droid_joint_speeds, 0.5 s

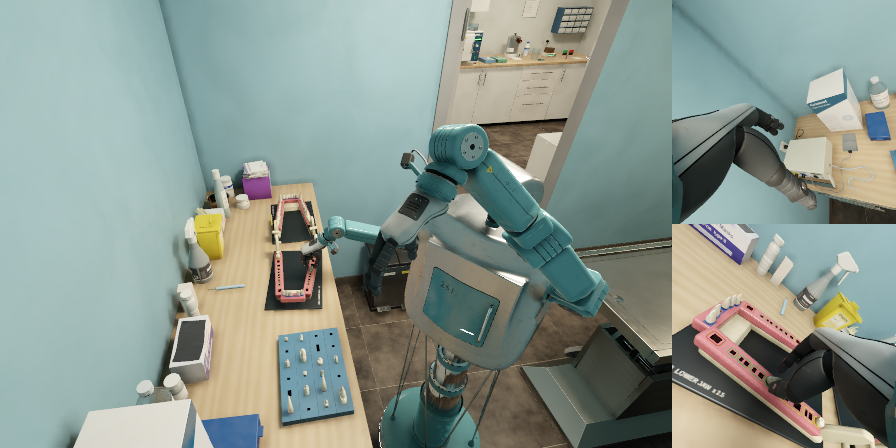R joints -34 15 63 118 34 -70 9, 139 -614 92, 0 -1 -100, 62 -78 1, 8, tips 15 32 125, 16 64 126, 7 45 65. L joints 139 -15 -66 18 71 -102 33, 484 -5 693, 8 0 -100, -100 0 -8, 96, tips 15 12 123, 21 -106 124, 4 -106 125. Torso joints 487. Base. Camera 873 234 1108, -59 -56 -58, -69 73 -1

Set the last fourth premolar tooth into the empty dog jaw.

[0.31, 0.04, -0.55, 0.48, -0.49, -0.48, 0.42, 0.87, 0.000, 0.000, 0.000, 0.000, -0.002, 0.000, -0.002, -0.003, 0.012, 0.00, 0.00, 0.00, 0.00, 0.00, 0.00, 0.00, 0.00, 0.000, 0.000, 0.000, 0.000, 0.000, 0.000, 0.000, 0.000, 0.000, 0.000, 0.000, 0.000, 0.000]
